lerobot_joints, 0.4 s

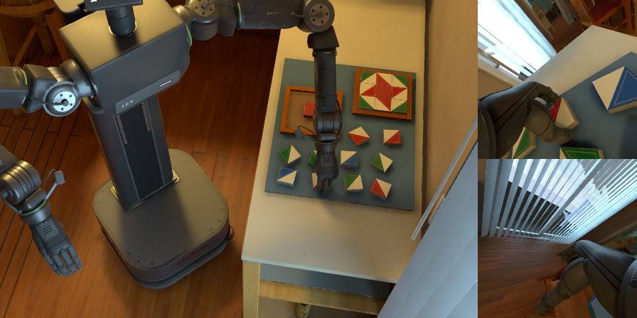R joints 16 127 -17 124 105 -39 29, 422 -380 386, 0 0 -100, 100 0 0, 81, tips 13 -10 103, 18 89 104, 3 90 105, -11 90 102, -24 88 86. L joints 74 68 -119 94 80 -9 -1, 468 339 21, 0 -1 -100, -85 52 -1, 46, tips 13 -9 104, 20 -67 105, 6 -67 105, -8 -34 52, -18 -33 47. Torso joints 743. Base. Camera 1101 -382 1677, -43 29 -85, 58 82 -1
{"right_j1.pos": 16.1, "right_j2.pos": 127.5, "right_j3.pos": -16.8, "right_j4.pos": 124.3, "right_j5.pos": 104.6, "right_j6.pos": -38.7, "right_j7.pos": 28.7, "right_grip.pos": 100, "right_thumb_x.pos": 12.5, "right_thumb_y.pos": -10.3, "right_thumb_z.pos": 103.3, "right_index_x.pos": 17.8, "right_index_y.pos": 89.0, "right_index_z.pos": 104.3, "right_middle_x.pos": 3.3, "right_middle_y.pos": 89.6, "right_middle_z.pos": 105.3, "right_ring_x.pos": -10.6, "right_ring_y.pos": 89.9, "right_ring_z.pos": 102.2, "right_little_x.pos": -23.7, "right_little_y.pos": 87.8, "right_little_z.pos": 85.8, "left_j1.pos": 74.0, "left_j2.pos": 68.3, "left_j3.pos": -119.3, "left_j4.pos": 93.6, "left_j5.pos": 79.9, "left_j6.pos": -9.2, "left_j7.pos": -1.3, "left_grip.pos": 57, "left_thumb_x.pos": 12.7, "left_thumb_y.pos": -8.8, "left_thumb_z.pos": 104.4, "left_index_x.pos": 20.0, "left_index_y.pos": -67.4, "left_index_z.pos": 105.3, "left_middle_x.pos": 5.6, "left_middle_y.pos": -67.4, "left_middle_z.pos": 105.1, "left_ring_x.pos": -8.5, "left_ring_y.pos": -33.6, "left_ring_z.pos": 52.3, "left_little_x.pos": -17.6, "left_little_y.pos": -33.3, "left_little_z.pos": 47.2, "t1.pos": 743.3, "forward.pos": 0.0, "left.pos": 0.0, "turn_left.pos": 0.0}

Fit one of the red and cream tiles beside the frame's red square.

{"right_j1.pos": 16.2, "right_j2.pos": 127.5, "right_j3.pos": -16.9, "right_j4.pos": 124.3, "right_j5.pos": 104.5, "right_j6.pos": -38.7, "right_j7.pos": 28.7, "right_grip.pos": 100, "right_thumb_x.pos": 12.5, "right_thumb_y.pos": -10.3, "right_thumb_z.pos": 103.3, "right_index_x.pos": 17.8, "right_index_y.pos": 89.0, "right_index_z.pos": 104.3, "right_middle_x.pos": 3.3, "right_middle_y.pos": 89.6, "right_middle_z.pos": 105.3, "right_ring_x.pos": -10.6, "right_ring_y.pos": 89.9, "right_ring_z.pos": 102.2, "right_little_x.pos": -23.7, "right_little_y.pos": 87.8, "right_little_z.pos": 85.8, "left_j1.pos": 76.0, "left_j2.pos": 70.7, "left_j3.pos": -118.4, "left_j4.pos": 96.6, "left_j5.pos": 79.2, "left_j6.pos": -12.0, "left_j7.pos": -0.8, "left_grip.pos": 39, "left_thumb_x.pos": 12.9, "left_thumb_y.pos": -18.2, "left_thumb_z.pos": 103.5, "left_index_x.pos": 19.7, "left_index_y.pos": -62.6, "left_index_z.pos": 105.1, "left_middle_x.pos": 5.4, "left_middle_y.pos": -61.5, "left_middle_z.pos": 104.2, "left_ring_x.pos": -8.4, "left_ring_y.pos": -33.6, "left_ring_z.pos": 49.0, "left_little_x.pos": -17.6, "left_little_y.pos": -33.8, "left_little_z.pos": 44.1, "t1.pos": 743.3, "forward.pos": 0.0, "left.pos": 0.0, "turn_left.pos": 0.0}
